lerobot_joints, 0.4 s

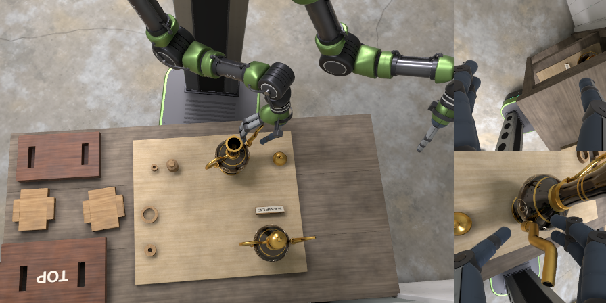R joints -64 17 100 -11 -96 138, 377 170 149, 40 -43 -81, -1 -88 47, 51, tips 0 -34 145, 12 34 146, -12 34 147. L joints 73 23 95 44 -110 98, 304 701 162, 5 12 -99, 91 -42 0, 126, tips 0 75 145, 12 -74 147, -12 -74 147. Torso joints 666. Base. Camera 769 84 1388, -27 1 -96, -7 100 3
{"right_j1.pos": -64.1, "right_j2.pos": 17.3, "right_j3.pos": 99.8, "right_j4.pos": -10.6, "right_j5.pos": -95.9, "right_j6.pos": 138.2, "right_grip.pos": 41, "right_thumb_x.pos": 0.0, "right_thumb_y.pos": -34.4, "right_thumb_z.pos": 145.4, "right_index_x.pos": 11.5, "right_index_y.pos": 33.8, "right_index_z.pos": 146.5, "right_middle_x.pos": -11.5, "right_middle_y.pos": 34.3, "right_middle_z.pos": 146.5, "left_j1.pos": 73.0, "left_j2.pos": 23.2, "left_j3.pos": 94.7, "left_j4.pos": 43.9, "left_j5.pos": -110.3, "left_j6.pos": 97.8, "left_grip.pos": 100, "left_thumb_x.pos": 0.0, "left_thumb_y.pos": 75.2, "left_thumb_z.pos": 145.4, "left_index_x.pos": 11.5, "left_index_y.pos": -74.1, "left_index_z.pos": 146.5, "left_middle_x.pos": -11.5, "left_middle_y.pos": -74.1, "left_middle_z.pos": 146.5, "t1.pos": 665.8, "forward.pos": 0.0, "left.pos": 0.0, "turn_left.pos": 0.0}

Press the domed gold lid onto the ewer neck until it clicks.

{"right_j1.pos": -65.7, "right_j2.pos": 19.3, "right_j3.pos": 101.7, "right_j4.pos": -11.2, "right_j5.pos": -100.1, "right_j6.pos": 138.9, "right_grip.pos": 41, "right_thumb_x.pos": 0.0, "right_thumb_y.pos": -34.4, "right_thumb_z.pos": 145.3, "right_index_x.pos": 11.5, "right_index_y.pos": 34.1, "right_index_z.pos": 146.6, "right_middle_x.pos": -11.5, "right_middle_y.pos": 34.1, "right_middle_z.pos": 146.7, "left_j1.pos": 73.0, "left_j2.pos": 23.3, "left_j3.pos": 94.7, "left_j4.pos": 43.9, "left_j5.pos": -110.3, "left_j6.pos": 97.8, "left_grip.pos": 100, "left_thumb_x.pos": 0.0, "left_thumb_y.pos": 75.2, "left_thumb_z.pos": 145.4, "left_index_x.pos": 11.5, "left_index_y.pos": -74.1, "left_index_z.pos": 146.5, "left_middle_x.pos": -11.5, "left_middle_y.pos": -74.1, "left_middle_z.pos": 146.5, "t1.pos": 665.8, "forward.pos": -0.1, "left.pos": -0.1, "turn_left.pos": 0.0}
